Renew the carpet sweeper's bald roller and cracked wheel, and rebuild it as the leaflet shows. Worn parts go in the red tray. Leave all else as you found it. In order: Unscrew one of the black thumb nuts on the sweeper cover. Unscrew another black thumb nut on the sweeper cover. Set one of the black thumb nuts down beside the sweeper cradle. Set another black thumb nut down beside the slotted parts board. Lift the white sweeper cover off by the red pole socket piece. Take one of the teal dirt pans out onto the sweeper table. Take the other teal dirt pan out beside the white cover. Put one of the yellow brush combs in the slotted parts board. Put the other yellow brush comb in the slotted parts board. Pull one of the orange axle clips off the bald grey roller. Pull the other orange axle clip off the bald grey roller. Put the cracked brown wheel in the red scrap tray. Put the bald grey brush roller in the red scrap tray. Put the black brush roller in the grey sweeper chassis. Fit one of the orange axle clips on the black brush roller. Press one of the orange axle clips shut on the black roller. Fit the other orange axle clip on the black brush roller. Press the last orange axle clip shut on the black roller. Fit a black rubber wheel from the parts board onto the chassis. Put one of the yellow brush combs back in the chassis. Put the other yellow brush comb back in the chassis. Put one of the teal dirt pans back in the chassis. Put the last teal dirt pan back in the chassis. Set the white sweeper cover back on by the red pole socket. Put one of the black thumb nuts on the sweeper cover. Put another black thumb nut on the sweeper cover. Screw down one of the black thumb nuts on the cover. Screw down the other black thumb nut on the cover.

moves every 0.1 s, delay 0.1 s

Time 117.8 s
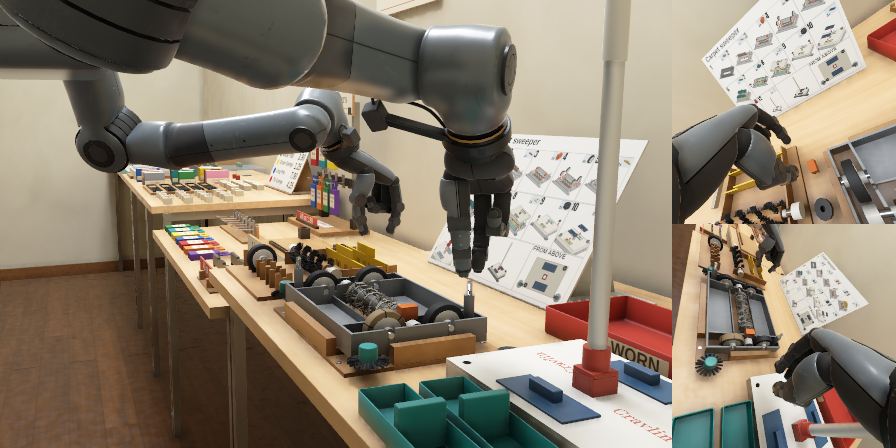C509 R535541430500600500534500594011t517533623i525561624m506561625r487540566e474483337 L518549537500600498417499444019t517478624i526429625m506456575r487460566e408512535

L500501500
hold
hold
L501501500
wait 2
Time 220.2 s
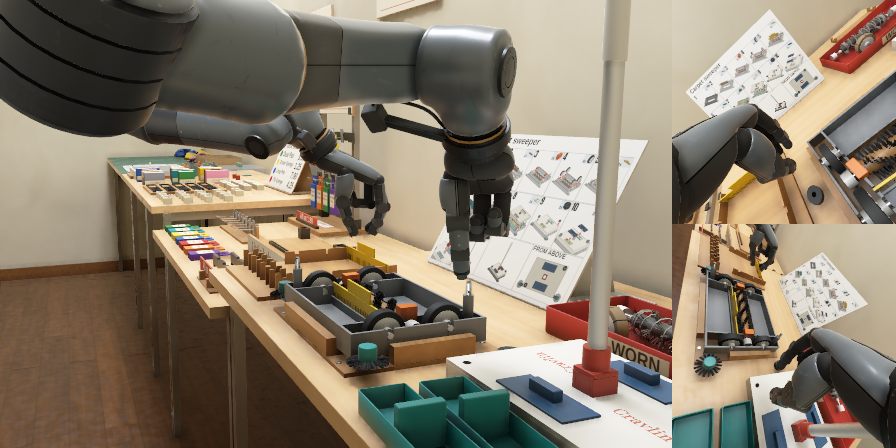C509 R535541430500600500534500594016t517524623i525568625m506544575r487540566e470490340 L512548535507600501404507471015t517469624i525438625m506438624r487460566e399495554

L504499554
L504498554501500500500
L504498554
L504500553
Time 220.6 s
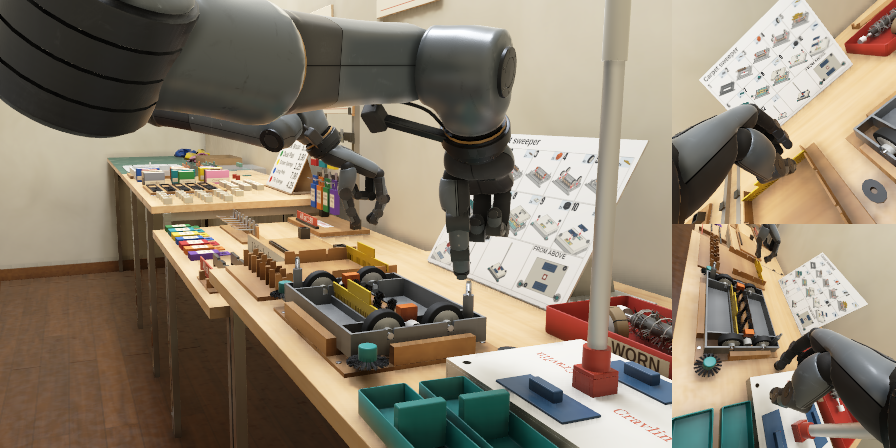C509 R535541430500600500534500594016t517524623i525568625m506544575r487540566e470491340 L514547559507600502404507472015t517469624i525438625m506438624r487460566e398487560

L504507548
L503515540
L501521525
L501521510
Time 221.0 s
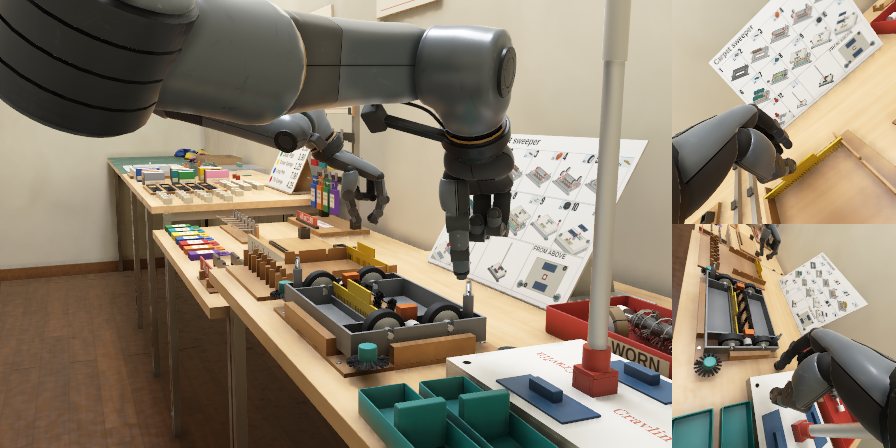C509 R535541430500600500534500594016t517524623i525568625m506544575r487540566e470491340 L515551575507600502404507471015t517469624i525438625m506438624r487460566e400484562

L500514502
L500506500
L499502500
hold
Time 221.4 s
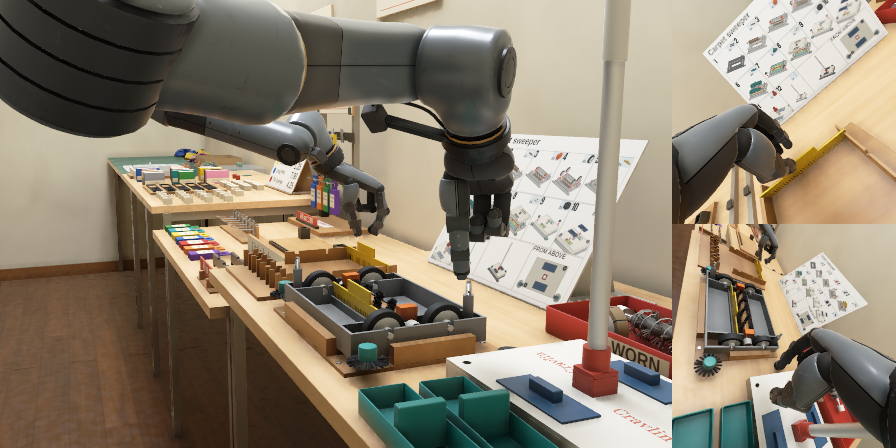C509 R535541430500600500534500594016t517524623i525568625m506544575r487540566e470491340 L515557577507600502404507472015t517469624i525438625m506438624r487460566e401486561

L500501500
hold
hold
hold
L500507500
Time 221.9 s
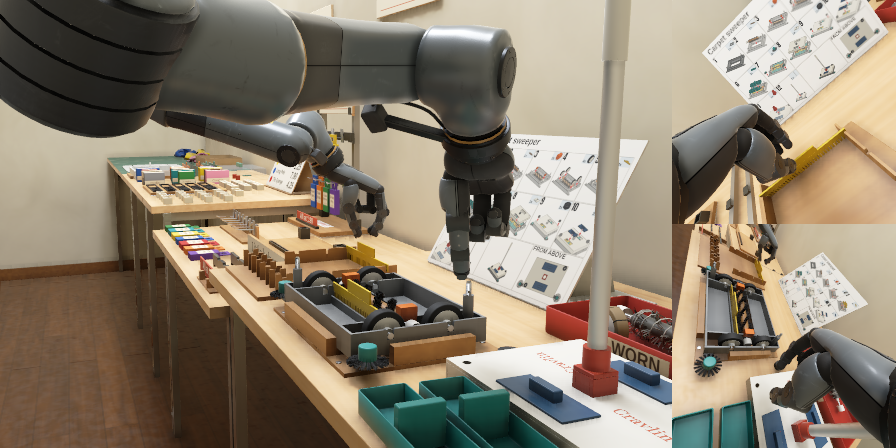C509 R535541430500600500534500594016t517524623i525568625m506544575r487540566e470491340 L515557577507600502404507471015t517469624i525438625m506438624r487460566e401487561

L499514501
L500515501
L500513501t500496500i500504500m500502501
L501509500t500494500i499506500m500504501
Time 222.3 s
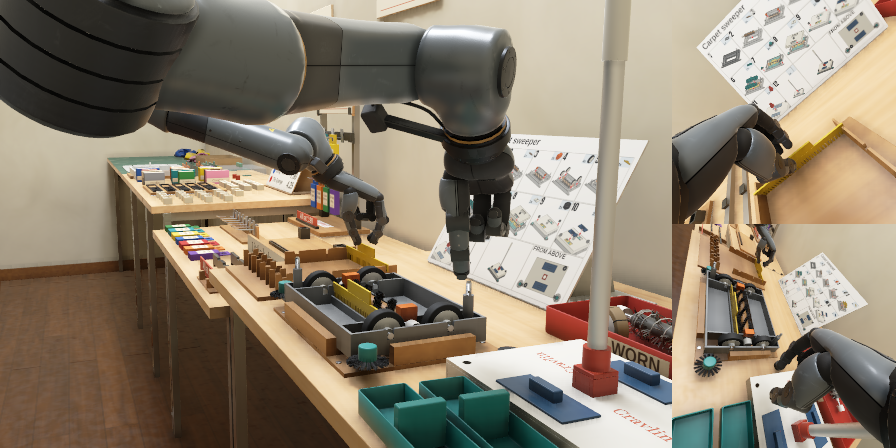C509 R535541430500600500534500594016t517524623i525568625m506544575r487540566e470491340 L515562577507600502404507472015t517469624i525438625m506438624r487460566e403489559

L500506500t500494499i499507499m500505500
L500504500t500494500i499507500m500506500
Lt500495500i499506500m500506500
L500501500t500501500i500501500m500505500
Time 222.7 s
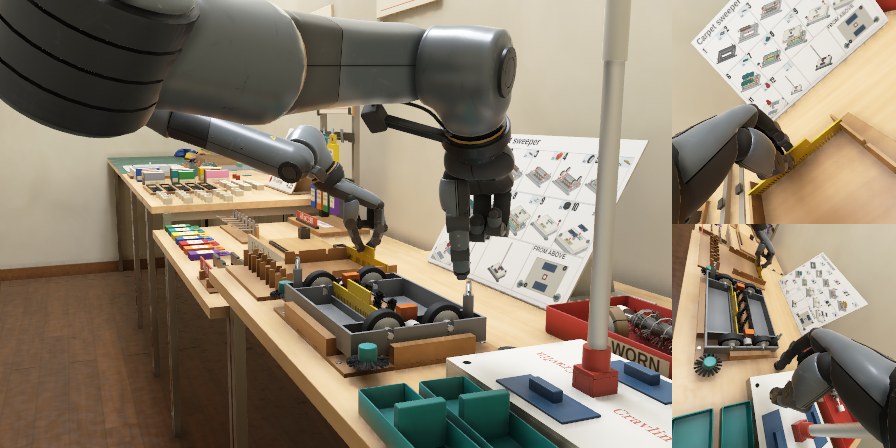C509 R535541430500600500534500594016t517524623i525568625m506544575r487540566e470491340 L515565577507600502404507472003t517463624i524444625m506443625r487460566e403490558

Lt500498499i500504498m500501499
Lt501493497i500505497m500501498r500500499
Lt501490497i500505498m500502498r500500497
L500499500
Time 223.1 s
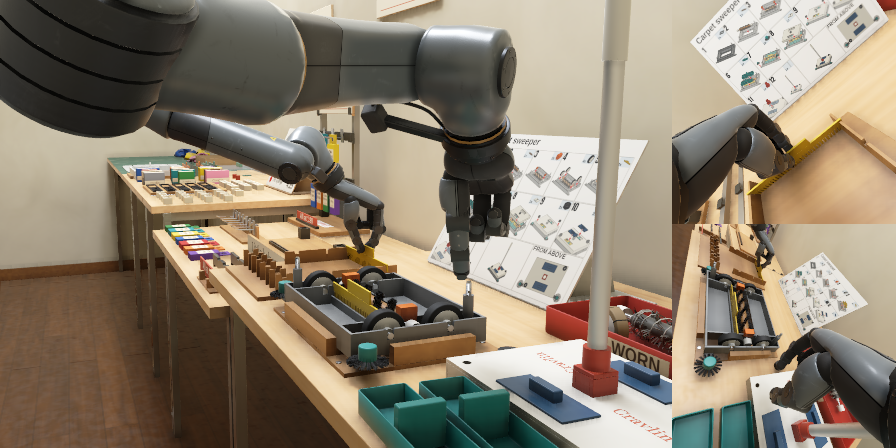C509 R535541430500600500534500594016t517524623i525568625m506544575r487540566e470491340 L515565577507600502404507471000t517462623i524446625m506446624r487460566e403491558

L500492500t501492498i500506499m500502499r500500497
L500484500t501493498r500500497e498489507
L500480500i499506498
L500477499r500500497
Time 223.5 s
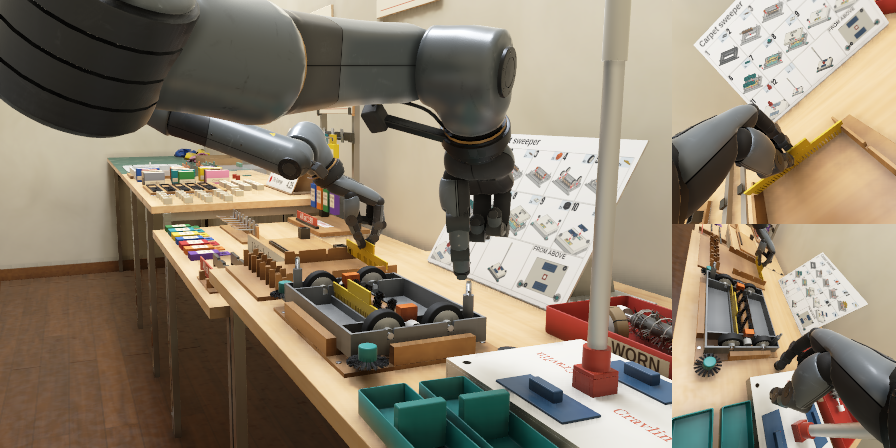C509 R535541430500600500534500594016t517524623i525568625m506544575r487540566e470490340 L515561577507600502404507471000t517462623i524446626m506446624r487460562e402487560

L500469495
L501463488r500499497
L502473472
L502488457
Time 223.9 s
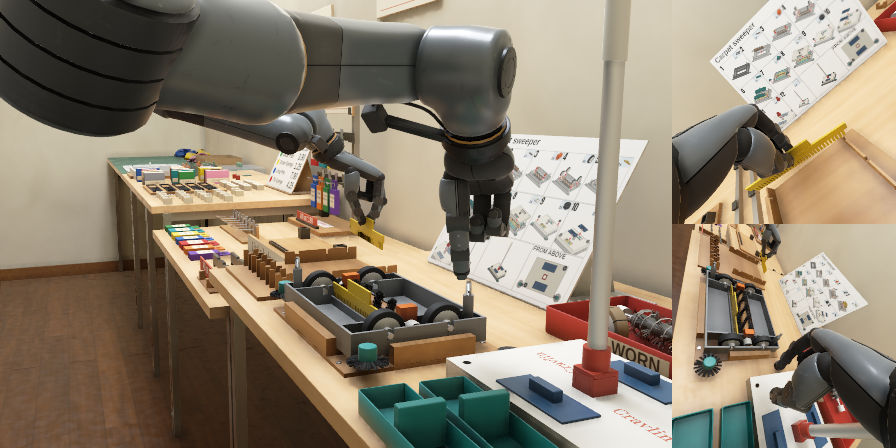C509 R535541430500600500534500594016t517524623i525568625m506544575r487540566e470490340 L515549575507600502404507471000t517462623i524446625m506446624r487459559e400483563

L503497450r500499498
L504499449
L504500449
L503500449e510517489
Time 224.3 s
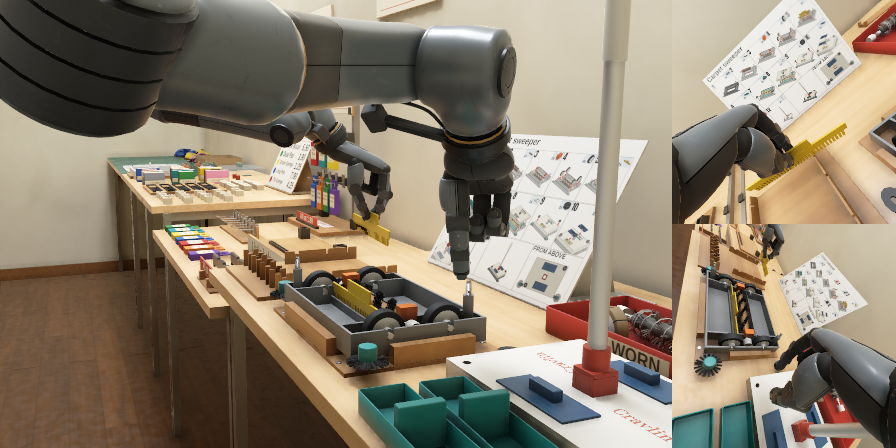C509 R535541430500600500534500594016t517524623i525568625m506544575r487540566e470490340 L517546552507600502404507471000t517462623i524446625m506446624r487458556e402491558

L503500449
L503500449
L503500448499500501500
L503500449
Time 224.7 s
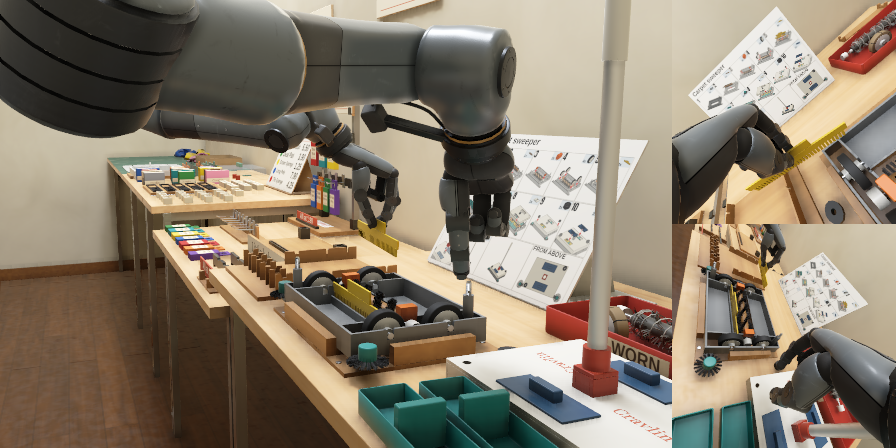C509 R535541430500600500534500594016t517524623i525568625m506544575r487540566e470491340 L519546529507600502404507471000t517462623i524446625m506446624r487458556e407499551

L503499450
L503500450e520514480
L503500449e521513479
L504501450e521514477
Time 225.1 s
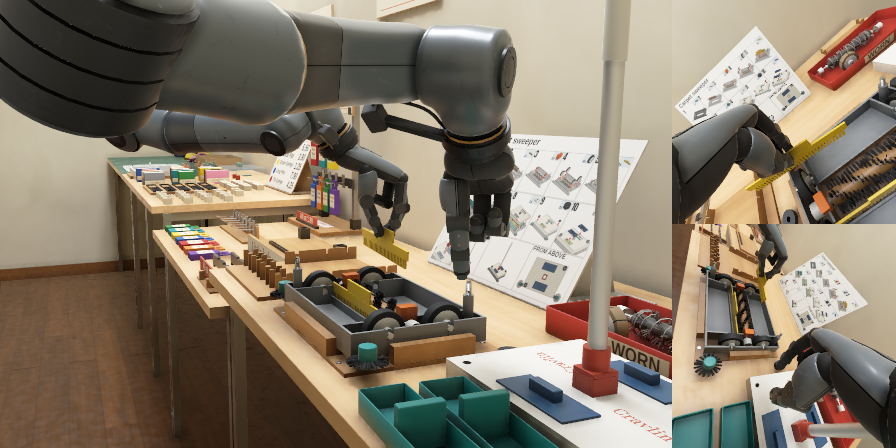C509 R535540430500600500534500594016t517524623i525568625m506544575r487540566e470490340 L520546507506600502404506471000t517462623i524446625m506446624r487458556e416506543

L503506456
L502512465
L501517479
L501518491
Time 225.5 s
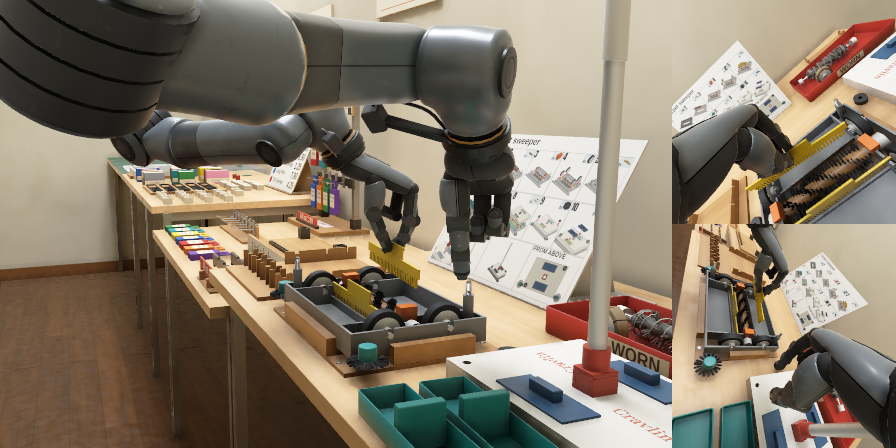C509 R535541430500600500534500594016t517524623i525568625m506544575r487540566e470491340 L522549490506600502404506471000t517462623i524446625m506446624r487458556e421510535

L500513498
L499506500
hold
hold
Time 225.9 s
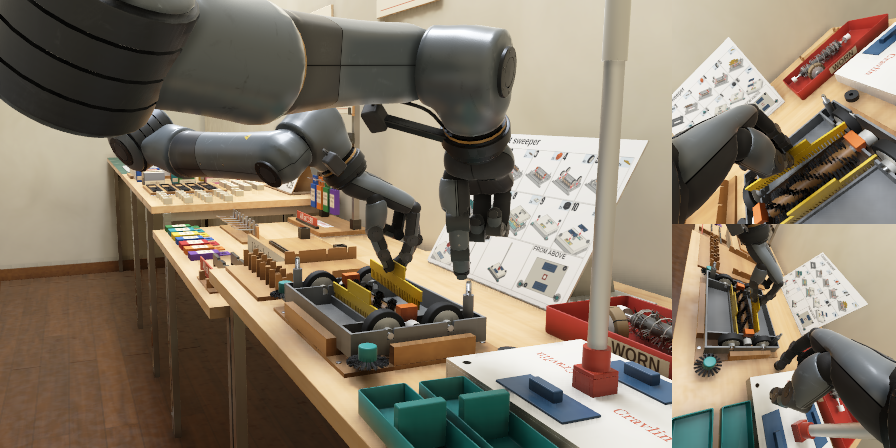C509 R535541430500600500534500594016t517524623i525568625m506544575r487540566e470491340 L522554488506600502404506472000t517462623i524446625m506446624r487458556e421511533

L500500500
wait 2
L500500501
L500501502500495499500
L500502503499491498500
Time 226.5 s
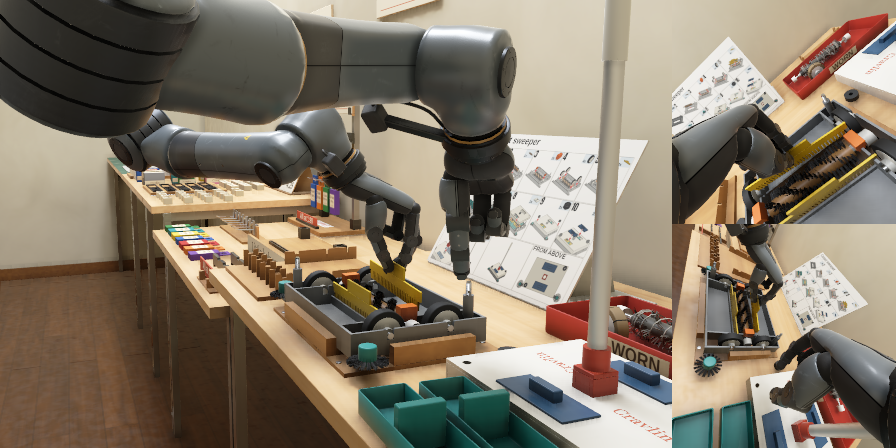C509 R535541430500600500534500594016t517524623i525568625m506544575r487540566e470491340 L522554488506600502404506472000t517462623i524446625m506446624r487458556e421511533

L500502501499494499500
L500502500500498500500
L500503500
L500505500
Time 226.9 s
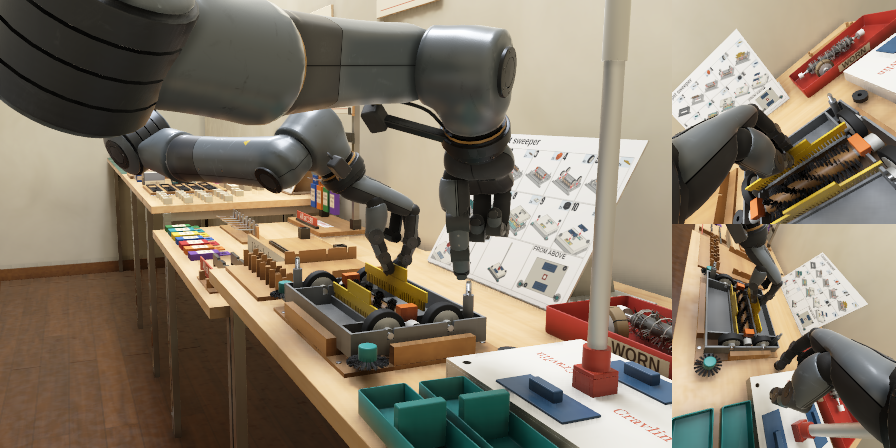C509 R535541430500600500534500594016t517524623i525568625m506544575r487540566e470491340 L522555489507600501407507464000t517462623i524446625m506446624r487458556e420513531

L500506500
L500505500
L500505500
L500506500
